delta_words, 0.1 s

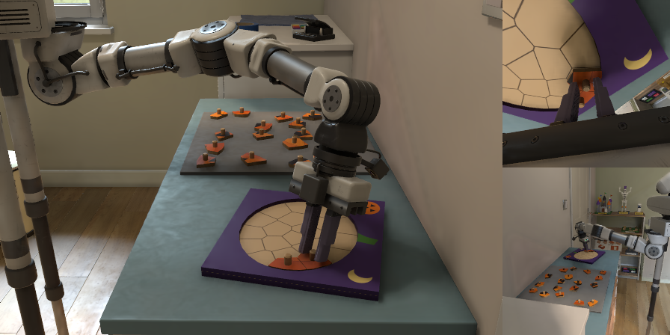R 89 414 679, -22 96 -18, 65 0 -76, 22. Base. Camera 1229, 0 38 92, 100 1 0

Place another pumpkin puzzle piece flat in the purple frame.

R left 2 up 22 away 11 cw 1 B500500500
